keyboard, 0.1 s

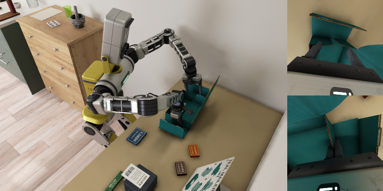R 184 1048 890, 15 98 -9, -53 0 -85, 3. L 293 987 1110, 21 97 -12, 83 -24 -50, 82. Base. Camera 1082, -2 68 74, 100 3 0

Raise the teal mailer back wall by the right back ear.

R> x3
